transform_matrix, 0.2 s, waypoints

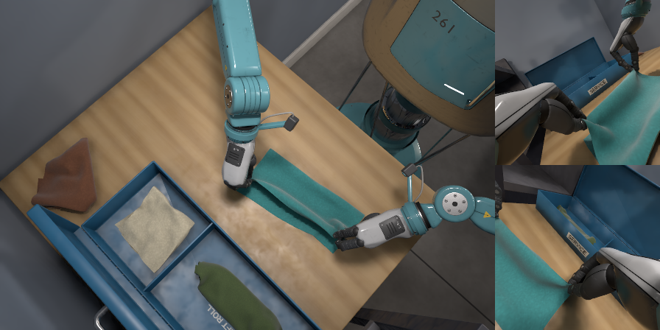R 510 -141 907, -12 13 -98, 95 29 -8, 0, tips 14 40 125, 21 50 125, 5 47 126. L 463 85 909, 38 -34 -86, -87 20 -46, 0, tips 13 -39 125, 20 -50 125, 4 -49 126. Base. Camera 682 18 1773, -22 -20 -96, -69 72 1
right matrix: -0.279 0.952 -0.125 0.510 0.947 0.294 0.130 -0.141 0.160 -0.082 -0.984 0.907; gripper: 0.000; thumb: 0.014 0.040 0.125; index: 0.021 0.050 0.125; middle: 0.005 0.047 0.126
left matrix: -0.327 -0.866 0.379 0.463 -0.920 0.200 -0.339 0.085 0.218 -0.459 -0.861 0.909; gripper: 0.000; thumb: 0.013 -0.039 0.125; index: 0.020 -0.050 0.125; middle: 0.004 -0.049 0.126
base: 0.000 0.000 0.000

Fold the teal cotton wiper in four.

right matrix: -0.292 0.945 -0.145 0.519 0.943 0.310 0.122 -0.141 0.160 -0.101 -0.982 0.894; thumb: 0.016 0.056 0.119; index: 0.020 0.039 0.121; middle: 0.005 0.043 0.123
left matrix: -0.325 -0.856 0.403 0.471 -0.920 0.186 -0.346 0.086 0.221 -0.483 -0.847 0.897; thumb: 0.017 -0.060 0.118; index: 0.019 -0.038 0.121; middle: 0.005 -0.042 0.122
